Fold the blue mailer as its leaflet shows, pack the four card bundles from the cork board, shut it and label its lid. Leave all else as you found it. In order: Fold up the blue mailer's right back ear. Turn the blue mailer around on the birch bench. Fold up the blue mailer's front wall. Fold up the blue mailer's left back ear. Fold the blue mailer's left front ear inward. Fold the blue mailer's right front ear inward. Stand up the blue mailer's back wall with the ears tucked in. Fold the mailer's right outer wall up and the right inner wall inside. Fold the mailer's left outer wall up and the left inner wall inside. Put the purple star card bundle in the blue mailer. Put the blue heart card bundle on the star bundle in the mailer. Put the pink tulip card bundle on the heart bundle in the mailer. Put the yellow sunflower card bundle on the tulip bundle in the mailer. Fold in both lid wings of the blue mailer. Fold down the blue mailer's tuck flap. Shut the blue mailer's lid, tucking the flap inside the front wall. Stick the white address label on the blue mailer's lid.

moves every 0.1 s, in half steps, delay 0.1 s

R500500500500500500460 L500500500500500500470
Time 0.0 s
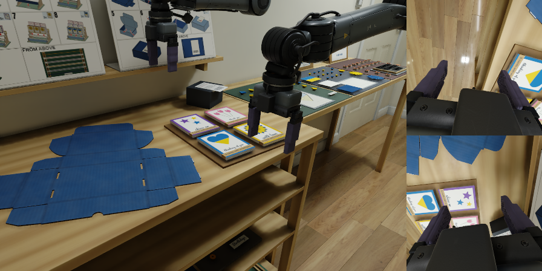C526 R466552481500600500433500575094e539504535 L539577408500600500433500574094e619504447

R506496479495500507460 L478492500497504504500
R513488448484500520460 L445478500494510511500
R519484430479500529500 L423468498491512517500
R521482427478500531500 L419466500491512519500
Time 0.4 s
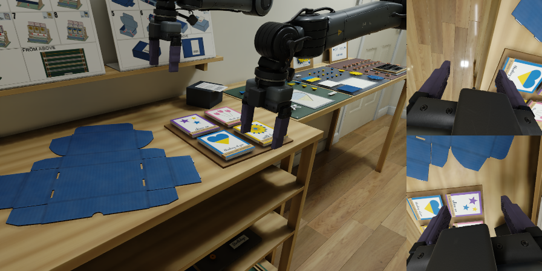C526 R468551474490599493433499575094e541504536 L531574408494600497437499578077e616503446

R516486446487472526500 L419466500491514519500
R507494475507430519500 L419466500491514519500
R504498489514424511460 L419466500491514519500
R507496483510446502460 L419466500491514519500
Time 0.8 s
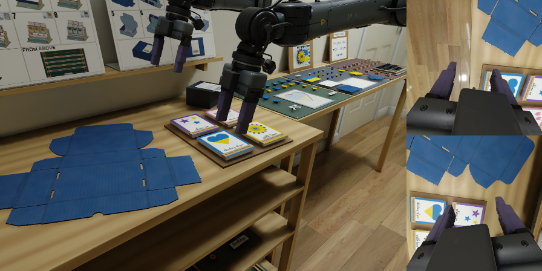C526 R471548464477596484414488549069e542505542 L513566408480598491446496584064e609501444

R514496478507462495460 L421466500491512517500
R514496478505468493460 L420464502491512517500
R512494478505468493460 L420464502491514519500
R512494478507468493463 L421466500491514519500
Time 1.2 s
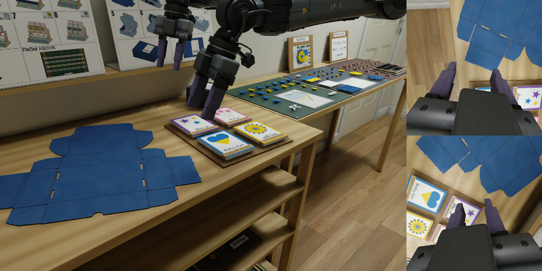C526 R474547460486597483403489520030e543504535 L495559408466593487455496589064e601497441

R512496478507468493500 L419464500491514519500
R512496478505468493500 L420464502491514517500
R512494478505468493500 L422466502491512517500
R512494478507468493500 L421464500491512519500
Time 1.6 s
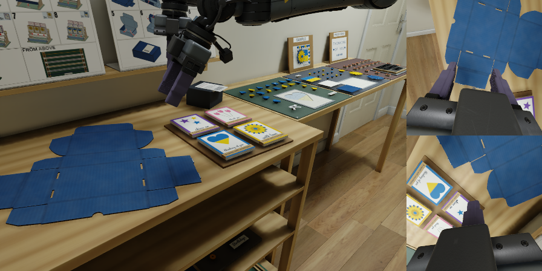C526 R476546455495599485400494495000e543503526 L477551409453587485465497594064e591492439

R512494478507468493500 L420464502491514519500
R512494478505468493500 L420464502491514519500
R509496485505478497500 L443474502494510513500
R503498494502492498500 L475488502
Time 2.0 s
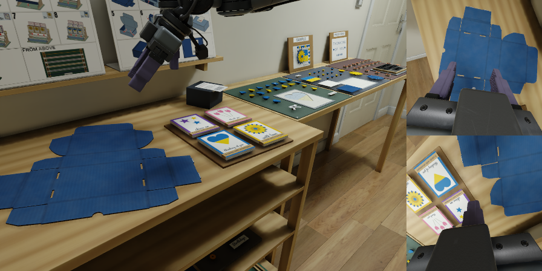C526 R479545450503599489404500471000e541500518 L460543409440578485475500597064e581484437

hold
R500500500500500500500
hold
R500500500 B504504498
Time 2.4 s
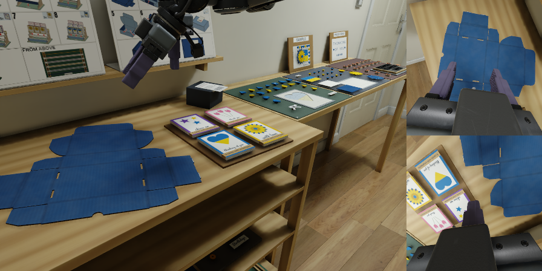C526 R479545450503599490405500469000e540500517 L458542409439578485476500597064e579482436

B512513494
B521521489
B524524488
B518519491
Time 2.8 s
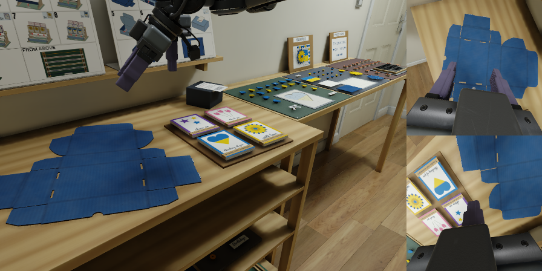C526 R477545443503599490404500471000e540500511 L456542404439578486478500597064e577482430

B508508496
hold
hold
hold
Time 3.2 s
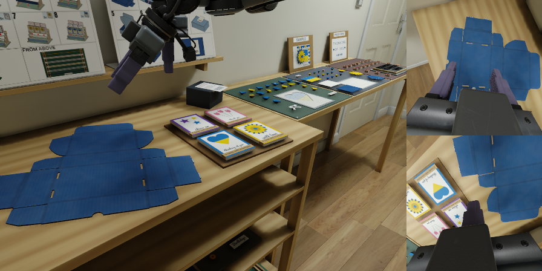C526 R476545440503599490404500473000e540500505 L454543401438578487479500598064e575482423

hold
hold
hold
R500502500 L500502500
R500510500e500510500 L500510500e500510500
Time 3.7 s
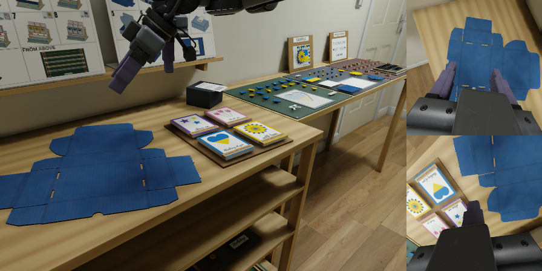C526 R476545440503599490404500472000e540500506 L454543401439578487479500598064e575482424

R500522500e500522500 L500522500e500524500
R500532500e500534500 L500532500e500534500
R500538500e500540500 L500538500e500540500
R500546500e500542502 L500546500e500540500
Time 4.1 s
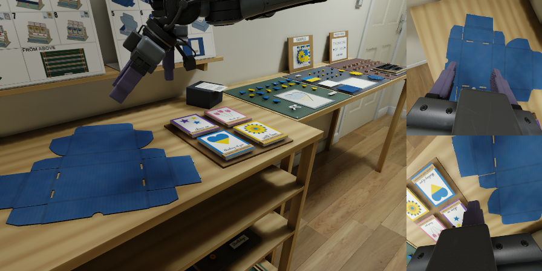C526 R476551440503599490404500472000e540504506 L454548401439578487479500598064e575487424

R500552500e497542504 L500552500e498538500
R500546500e500540502 L500546500e498538500
R500540500e500540500 L500540500e500540500
R500540500e500540500 L500540500e500540500
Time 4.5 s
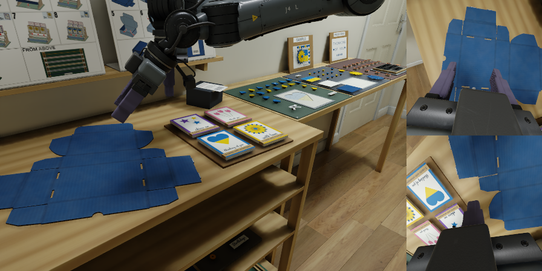C526 R476561440503599490404500472000e539513506 L454559401438578487479500598064e575495424

R500542500e500540500 L500542500e500540500
R500538500e500540498 L500538500e500540500
R500538500e500540500 L500538500e500540500
R500538500e500540500 L500538500e500540500
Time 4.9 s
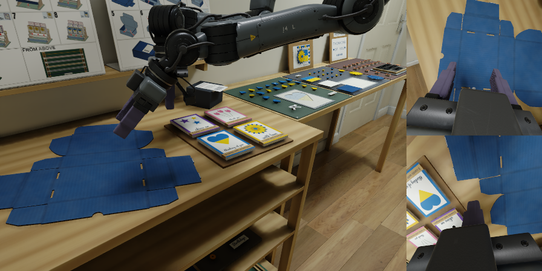C526 R476570440503599490404500472000e539522506 L454568401438578487479500598064e575504424

R500540502e500540500 L500540500e500540500
R500540500e500540500 L500540500e500540500
R500540500e500540500 L500540500e500540500
R500540500e500540500 L500540500e500540500
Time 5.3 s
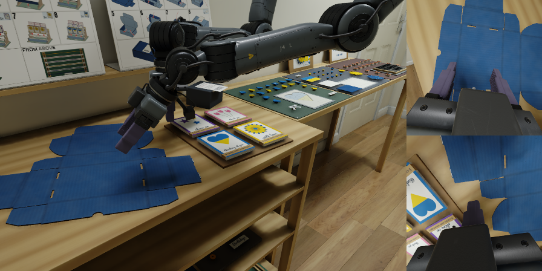C526 R476580440503599490404500472000e539531506 L454577401439578487479500598064e575513424

R500538500e500540500 L500538500e500540500
R500536500e500540498 L500536500e500540500
R500540500e500540500 L500540500e500540500
R500540500e500540500 L500542500e500540500
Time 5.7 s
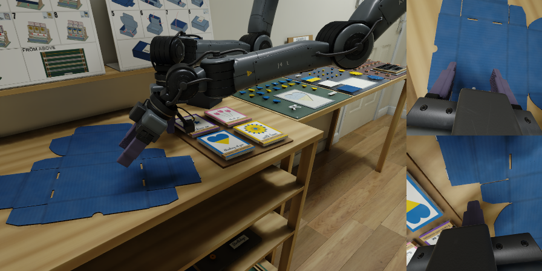C526 R476588440503599490404500472000e539540506 L454586401438578487479500598064e575522424

R500540500e500540500 L500538500e500540500
R500536500e500540498 L500534500e502542500
R500528500e503540496 L500530500e504544501
R500518500e503528496 L500520500e502532500
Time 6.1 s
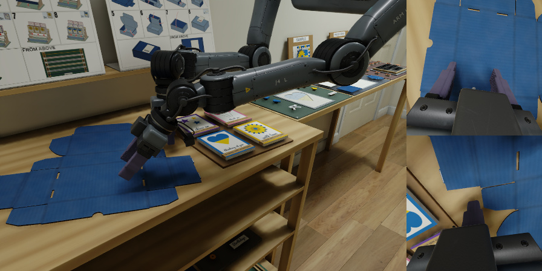C526 R476597440503599490404500472000e539549506 L454594401439578487479500598064e575532424

L500508500e500514500
R498502498
hold
hold
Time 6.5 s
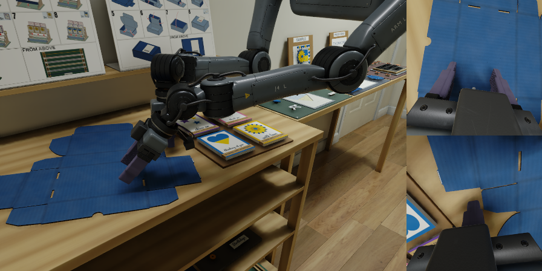C526 R476598440503599490404500472000e540553505 L454596401438578487479500598064e576536424

hold
R500516500 L500516498500500498500
R500528500 L502530498
R500528502 L506528501500500498500
R500522500 L508522501
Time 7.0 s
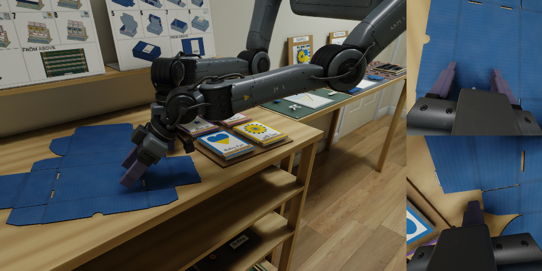C526 R476601440503599490404500472000e539553506 L454599400439578487479500598064e574535423

R502512500 L504514501
hold
hold
R494506497
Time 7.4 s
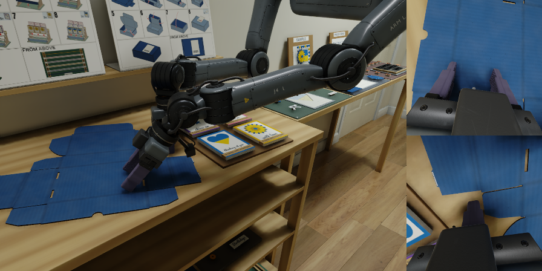C526 R476603440503600490404500472000e539553507 L455601401439578487479500598064e575535424

R487502496
R485502495 L502510500
R488500498
R494494499
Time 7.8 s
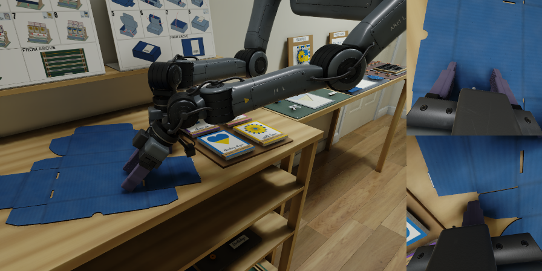C526 R474603439503599491404500472000e537553506 L455601401439578487479500598064e574535424

R494484499
R494474497
R492468497
R487466496
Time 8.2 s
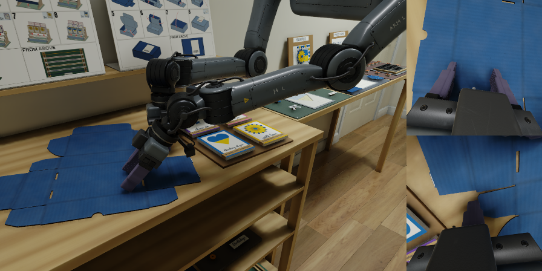C526 R473600439503599491404501473000e537552505 L455601400439578487479500598064e574535424

R481468493
R477470492
R474470489 L506512501
R470474488
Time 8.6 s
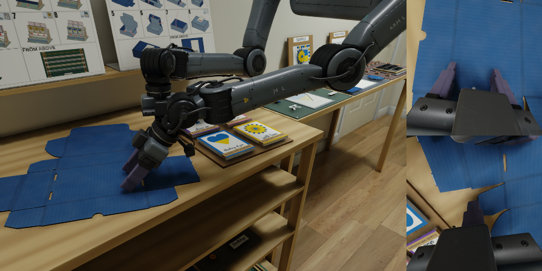C526 R470593438503600491404501473000e534550502 L455601400439578487478500598064e574535424

R462480487
R446500482499500508500
R433522478498500514500
R433544478500500512500
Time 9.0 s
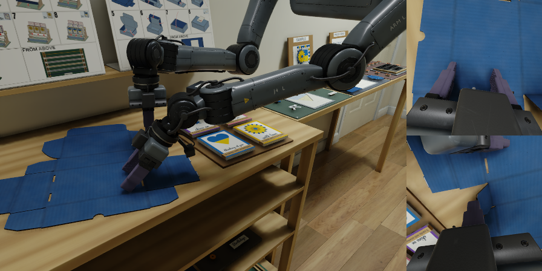C526 R461588436501600490404498472000e527547498 L455601400439578486478500598064e574535424

R436544482500500512500
R446544486500500512500
R461548491501500508500
R480530496499500504500
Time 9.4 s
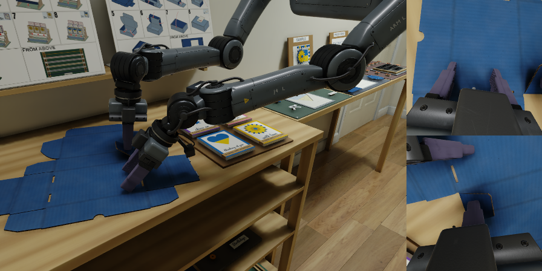C526 R447598431492599491404490472000e514542500 L455601400439578487479500598064e574535424

R498506500
R521476506
R541450511
R558450518
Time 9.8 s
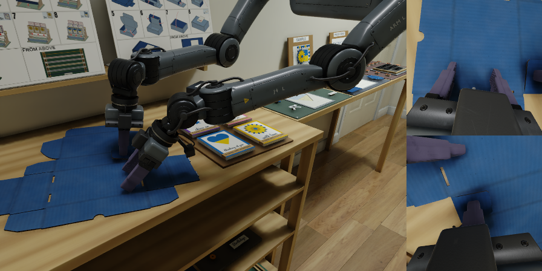C526 R446599431490599490405488472000e513542501 L455601400439578487479500598064e574535424

R561456521500500500540
R545454518503500496500
R525452510505500493500
R509470506
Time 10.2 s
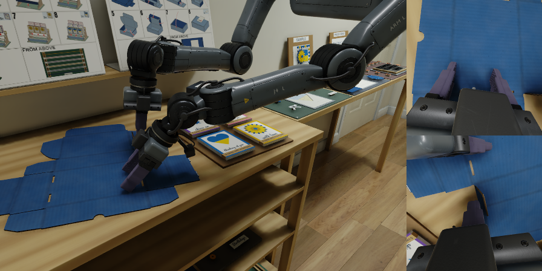C526 R457588435491599491405488472000e524548502 L455601400439578487479500598064e574535424

R504492503
R502500502
hold
hold
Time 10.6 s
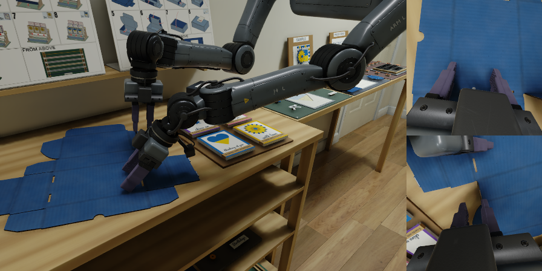C526 R458584435493599492404491472033e525547500 L455601400439578487479500598064e574535424

hold
hold
hold
R502502500
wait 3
R494516499500496500500 L506486503
R489532496502494500500 L506462503
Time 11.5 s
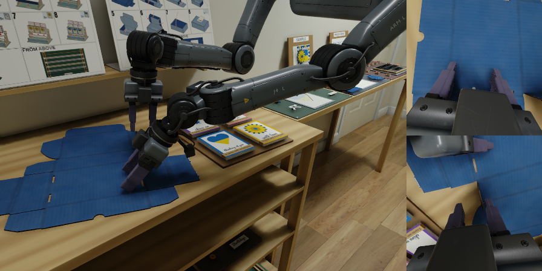C526 R458584435493599492404491472040e525547500 L455601400439578487479500598064e574535424

R485538495502492500500 L500444500
R483534493500492502500 L498446498
R491520496 L500468500
R498506500500498500500
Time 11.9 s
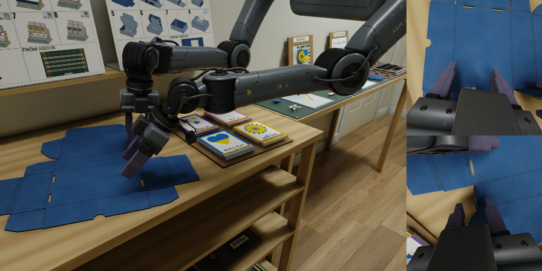C526 R455591434493599493406491467040e521546501 L455591400440579487479500598064e577537424

hold
R500500500500500500495
hold
hold
